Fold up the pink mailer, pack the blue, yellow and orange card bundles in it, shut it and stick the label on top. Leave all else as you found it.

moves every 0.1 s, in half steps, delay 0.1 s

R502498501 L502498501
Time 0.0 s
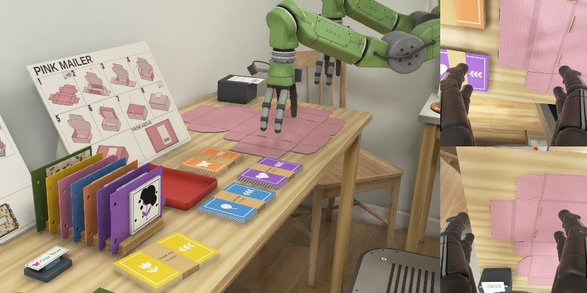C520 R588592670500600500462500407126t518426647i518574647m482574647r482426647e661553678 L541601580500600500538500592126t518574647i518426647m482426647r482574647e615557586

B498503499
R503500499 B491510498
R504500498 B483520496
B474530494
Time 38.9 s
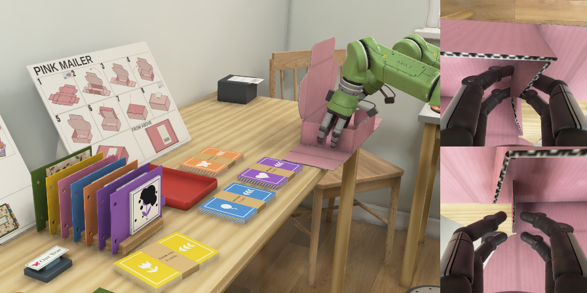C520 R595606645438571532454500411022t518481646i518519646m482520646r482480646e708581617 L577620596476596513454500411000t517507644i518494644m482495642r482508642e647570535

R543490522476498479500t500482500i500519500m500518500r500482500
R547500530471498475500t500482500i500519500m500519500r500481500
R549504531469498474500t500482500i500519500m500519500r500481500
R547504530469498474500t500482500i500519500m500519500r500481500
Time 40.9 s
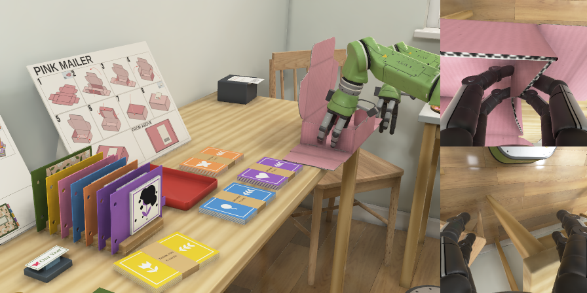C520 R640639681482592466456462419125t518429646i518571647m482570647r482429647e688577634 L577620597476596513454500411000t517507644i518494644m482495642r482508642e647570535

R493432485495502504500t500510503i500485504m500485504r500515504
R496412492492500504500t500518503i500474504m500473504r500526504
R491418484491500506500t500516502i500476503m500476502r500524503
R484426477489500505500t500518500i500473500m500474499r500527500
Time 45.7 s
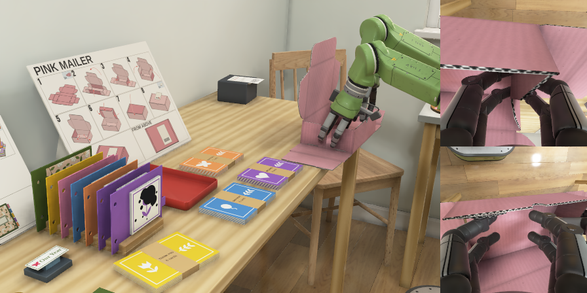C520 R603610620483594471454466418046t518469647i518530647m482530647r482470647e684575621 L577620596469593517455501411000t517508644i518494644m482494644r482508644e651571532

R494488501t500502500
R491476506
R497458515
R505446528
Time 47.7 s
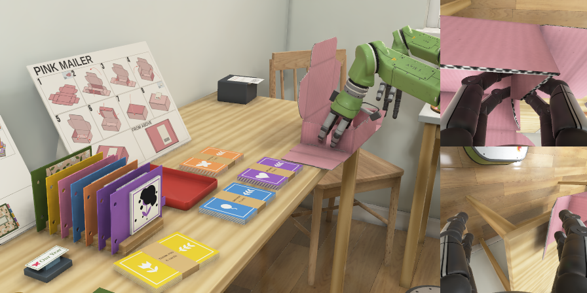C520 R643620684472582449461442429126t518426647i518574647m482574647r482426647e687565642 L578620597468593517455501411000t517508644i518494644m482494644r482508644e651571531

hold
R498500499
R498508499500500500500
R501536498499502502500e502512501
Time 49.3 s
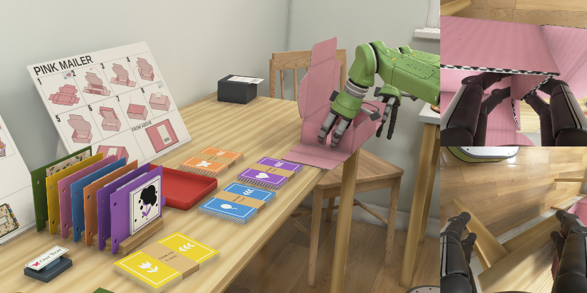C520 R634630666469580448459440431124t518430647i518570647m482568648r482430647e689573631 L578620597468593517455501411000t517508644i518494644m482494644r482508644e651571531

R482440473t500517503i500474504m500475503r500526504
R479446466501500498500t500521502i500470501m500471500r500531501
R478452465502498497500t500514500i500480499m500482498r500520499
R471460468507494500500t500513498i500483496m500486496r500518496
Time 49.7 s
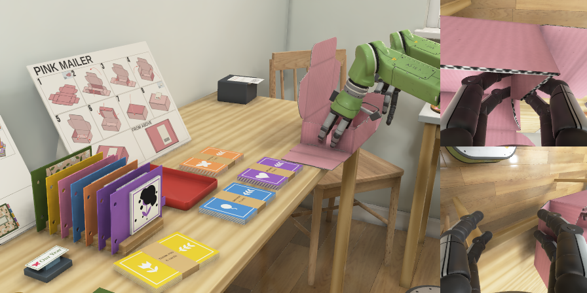C520 R631619661470581450459442430080t518447651i518544652m482541651r482456651e691571627 L578620597468593517455501411000t517508644i518494644m482494644r482508644e651571532

R465468474509488504500t500499497i500510496m500516496r500490496
R459474479509488504500t500492497i500519497m500529496r500481497
R454478486506490502500t500502498i500509498m500521497r500490498
R449482489504494501500t500500499i500506499m500518496r500494499
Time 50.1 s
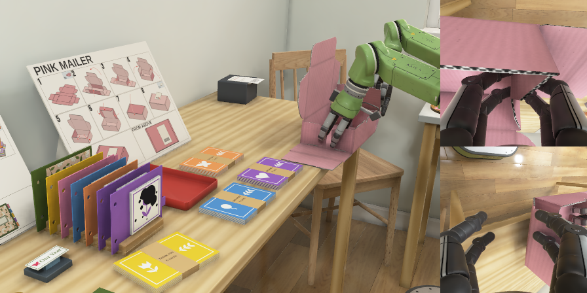C520 R624611655472585454465447423075t518452648i518543648m482544647r482457648e690570626 L577620597468593517455501411000t517508644i518494644m482495644r482508644e651571532

R448486491504498498500t500498499i500505499m500515496r500495499
R451488491501506496500t500492500i500509500m500517497r500491500
R455490488497512493500t500498500i500503500m500509499r500497500
R462490484496514495500t500499500i500501500r500499500
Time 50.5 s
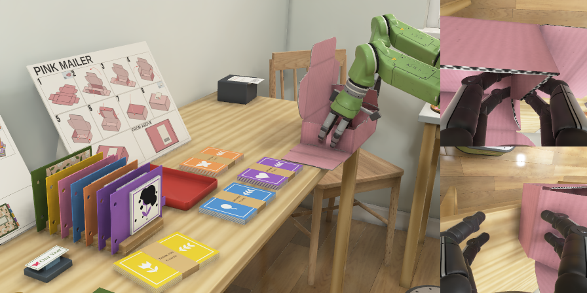C520 R615608654474586456464449422081t518451647i518548647m482556643r482452647e685569629 L577620597468593517455501411000t517508644i518494644m482495644r482508644e651571531

R470490480498510496500t500504500i500498500m500495503r500503500 L501518498
R480490479501506496500i500497500m500489504r500503500 L501516498500500500500
R485490480502502497500t500504500i500496500m500488503r500505500 L502510497502500501500
R486494478504500498500t500501500i500496500r500505500 L502506497502500504500
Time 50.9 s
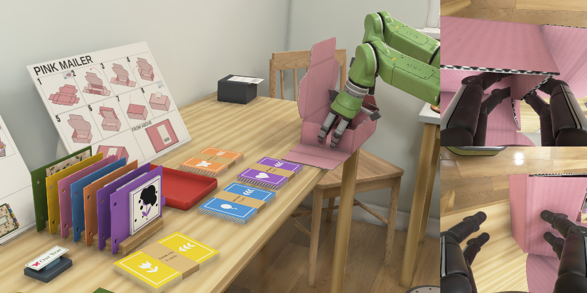C520 R609606650474586456457449426078t518453647i518547647m482556645r482452647e682570630 L577620597468593517455501411000t517508644i518494644m482495643r482508644e651571531

R485496475504500498500t500503500i500495500m500492501r500506500 L502504497
R486496471507500497500t500507500i500495500m500489500r500505500 L503502499
R484494470508500496500t500508500i500495500m500489500r500505500
R490496479t500504500i500496500m500495500r500505500 L503504499502500501500
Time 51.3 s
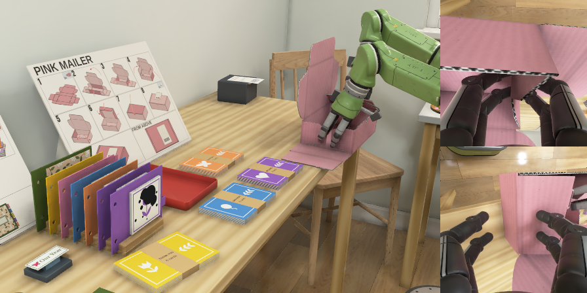C520 R605605645476588460456453424065t518458647i518539647m482542647r482459647e682570628 L577620596467593518455501411000t518508644i518495644m482495644r482508644e652571531

Ri500499500m500499500r500501500
Rt500506499i500490499m500491499r500510499
Rt500513498i500482497m500482497r500518497
R499502497t500518496i500475494m500475494r500525494 Lt501482490i500525484m500527484r500473484
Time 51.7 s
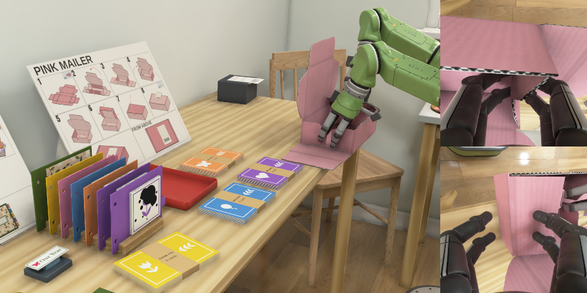C520 R604604643477589461455454423058t518462647i518536646m482538646r482462647e681570628 L577620596467593518455501411000t518508644i518495644m482495644r482508644e652571530

R491510489504500498500t500500501i500504501m500502501r500498501 L503502499t501480489i500527482m500528482r500471482
R485520480508498496500t500495501i500512503r500491502 Li500528482m500529481r500470482
R485530475515498493500t500492502i500519505m500517505
R490536479520500489500t500499501i500513503r500496501
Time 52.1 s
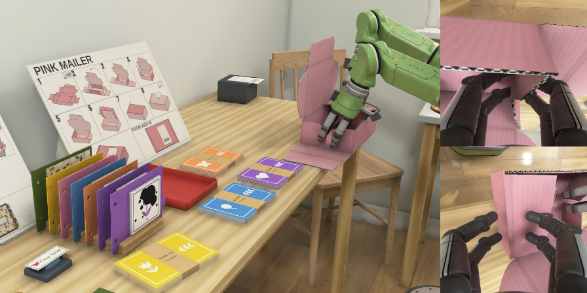C520 R602607641479591464455458421044t518469646i518529646m482529646r482471646e680570628 L577620596467593518455501411000t518508644i518495643m482495644r482507644e652571530

R495534487523500487500t500501500m500505501 L503502499
R499534494525500485500t500502500i500499500r500503500
R502530501526500486500t500503500i500499499m500500499
R505526503527500485500t500506499i500490498m500490498r500508498
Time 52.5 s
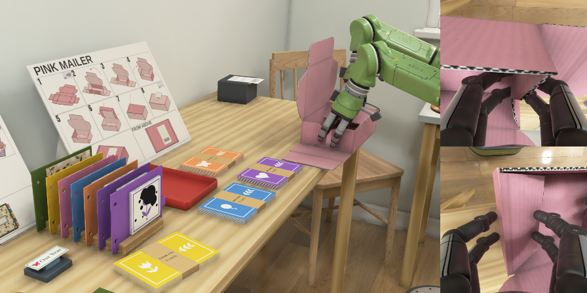C520 R601614639488597479452476416051t518469647i518537647m482537647r482469647e679571625 L577620596467593518455501411000t518508644i518495643m482495644r482507644e652571530

R505518503530500484500i500490498m500489498r500508498
R503512502528500483500t500506498i500489498m500489498r500508498
R503508502520502489500t500505499i500492499m500491499r500506499
R502506504t500504500i500493500r500505500
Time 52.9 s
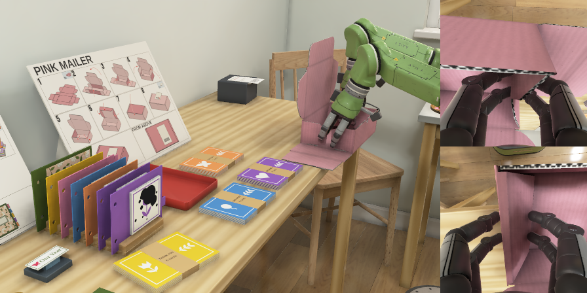C520 R602618640498600497451496413038t518475645i518529645m482529645r482477645e676570623 L577620596467593518455501411000t518508644i518495643m482495644r482507644e652571530

R504506505t500503500i500495500m500494500
R505504506t500503500i500495500m500494500r500504500
R505500506t500504499i500495499m500494499r500504499
R504498505t500505499i500494499m500493499r500505499
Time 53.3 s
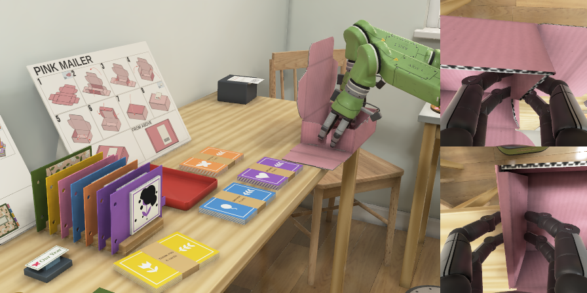C520 R602619641500600500450500414027t518480645i518523645m482523645r482482645e676570623 L577620596467592518455501411000t518508644i518495643m482494644r482507644e652571530

Rt500505499i500492498m500492498r500506499
Rt500505500i500491498m500490498r500507499
Rt500505499i500490497m500489497r500508498
Rt500506498i500490497m500489497r500509497
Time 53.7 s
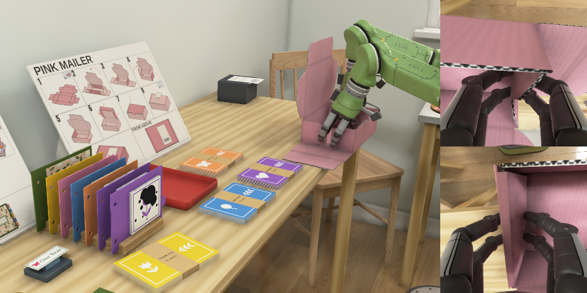C520 R603619642500600500450500414022t518483645i518521645m482521645r482484645e676570623 L577620597467592518455501411000t518507644i518495643m482494644r482507644e652571530

R502500501t500506497i500489496m500487496r500511496
R502506501t500507497i500487496m500486495r500512495
R503512502t500508497i500486495m500485495r500513495
R503518502i500485495m500484494r500514494
R503524502t500507498i500488496m500487496r500511496
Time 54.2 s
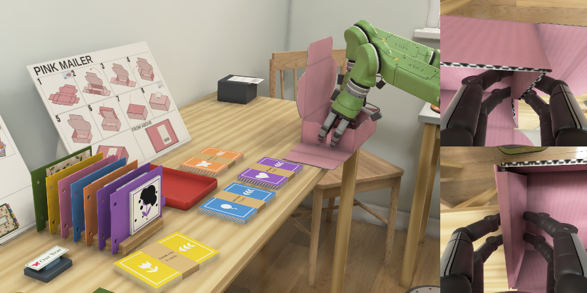C520 R603619642499600500450500413020t518484644i518520645m482521645r482485644e676571623 L577619597466592519455501411000t518507644i518495643m482494644r482507644e652571530

R503526502t500502499i500496499m500496499r500504499
Rt500499500i500501501m500501501r500500501
R503524502499500497500t500499500i500502501m500502501r500499501
Rt500498500i500501501m500501501r500498500
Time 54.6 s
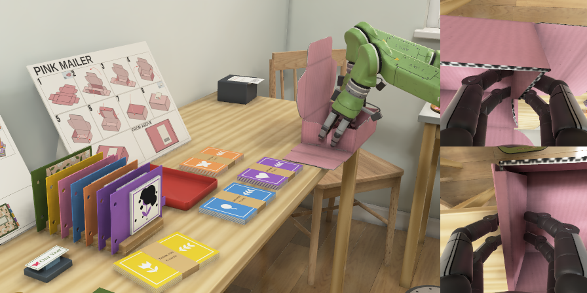C520 R603621642499600500450500413024t518483645i518523645m482523645r482484645e676571623 L578619596466592519455501411000t518507644i518495643m482494644r482507644e652571530

Rt500498500i500501500m500500499r500498500
Rt500497500i500501500m500501500r500497500
hold
R504504501i500501500r500498500
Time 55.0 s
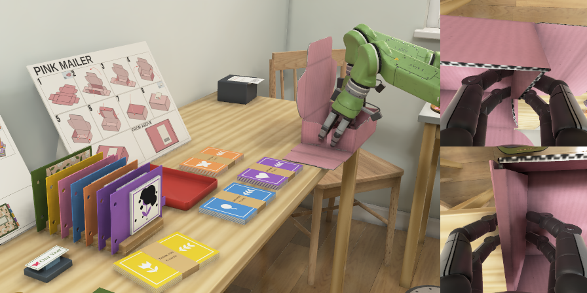C520 R602622642499600500450500413029t518480645i518525645m482526645r482481645e676572623 L578619596466592518455501411000t518507644i518495643m482494644r482507644e652571530

hold
R503500499
R503478499
R501456498i500499500
R501460498
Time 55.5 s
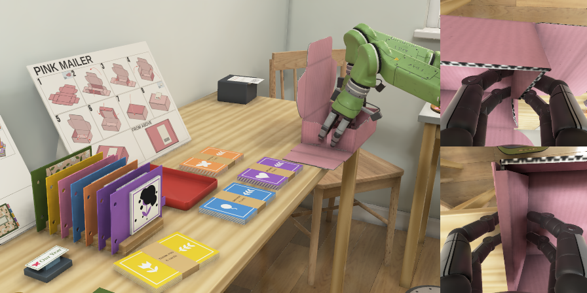C520 R603620642500600500450500413032t518479645i518527645m482527646r482480645e676571623 L578619596467592518455501411000t518507644i518495643m482494644r482507644e652571530

Ri500498500
Rm500497499
hold
R502502501t500497501i500501501m500500501r500498501
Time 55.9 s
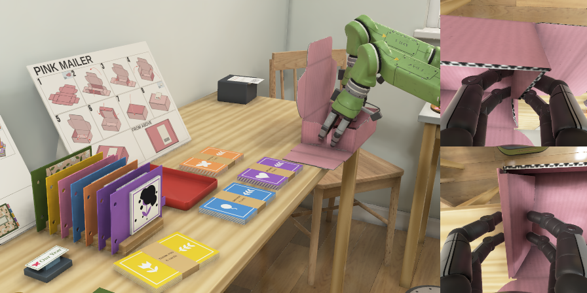C520 R603615642500600500450500413031t518479645i518526645m482527646r482480645e676569623 L578619596467592518455501411000t518507644i518495643m482494644r482507644e652571530

R500512500t500501500i500495499m500494499r500504499
R500522500500498500500t500503500i500493499m500493499r500506499
R502520501
R504510505t500503499i500495499m500494499r500505499
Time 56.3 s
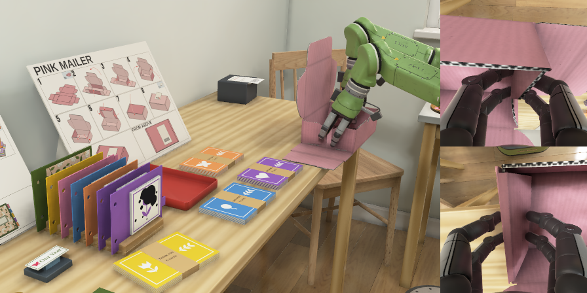C520 R603617641500600500450500413029t518479645i518524645m482524645r482482645e676570623 L578619596466592518455501411000t518507644i518495643m482494644r482507644e652571530

R504502505t500504499i500494499m500493499r500506499
R505500506t500505499i500492498m500492498r500507498 Li501527483m501529481r501471482
Ri500491498m500491498r500508498
Rt500504499i500490497m500489497r500509497
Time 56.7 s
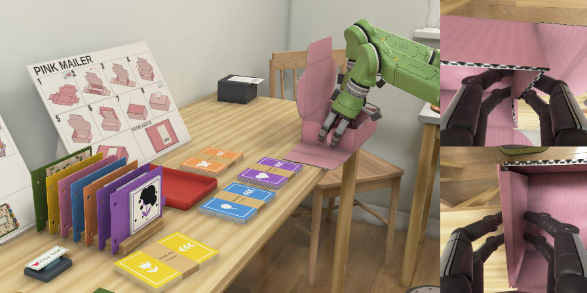C520 R603618642500600500451500413022t518484644i518522645m482522645r482485645e676570623 L577619596466592519455501411000t518507644i518495643m482494644r482507644e652571530

Rt500504499i500488497m500488497r500509497
Rt500505498i500487496m500486496r500510496
Rt500505498i500485496m500485495r500512495
R502506504t500506498i500484495m500484495r500513495
R504512505t500507497i500483495m500483494r500514494
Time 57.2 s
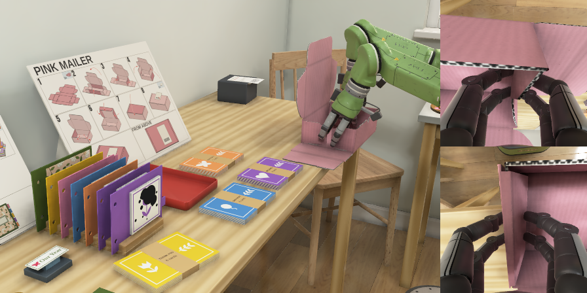C520 R603618642500600500451500413020t518485644i518521645m482521645r482486645e676570623 L577619597466592519455501411000t518507644i518494644m482494644r482507644e652571530

R504520505t500508497i500483494m500482494r500516493
R504526505t500506498i500486496m500486496r500512495 Lt500480488i501528482m501529480r501471481
R504528505t500502499i500495499m500495499r500504499
Rt500499500i500501500m500501500r500499500
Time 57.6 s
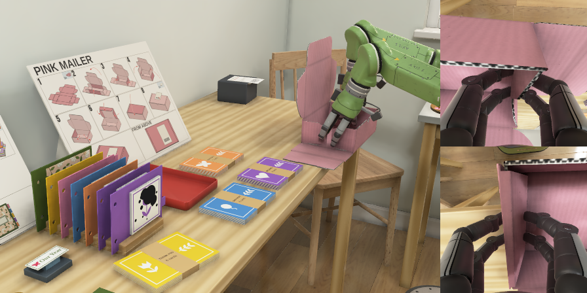C520 R603619642499600500451499413019t519486644i518521644m482521645r482486644e676571624 L578619596466592519455502411000t518507644i518494644m482495644r482507644e652571530

Rt500499500i500502501m500502501r500499501
Rt500498500i500501500m500501500r500498500
Rt500497500i500500501m500499500r500498500 Li501528483m501529481r501471482
Rt500496500i500501500m500501500r500496500
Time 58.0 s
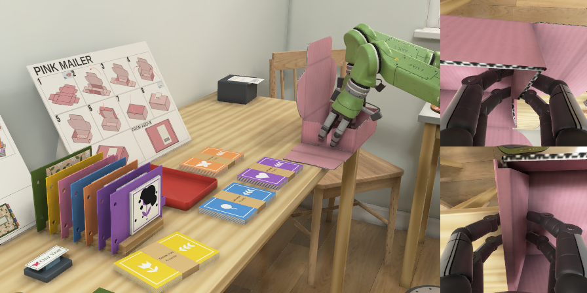C520 R603621642499600499451499413026t519484644i518525645m482526645r482484645e677572623 L578619596466592519455502411000t517507644i518494644m482495643r482507643e652571530

Ri500499500m500499500r500497500
R503500502i500499500m500499500
R504478501
R503456499
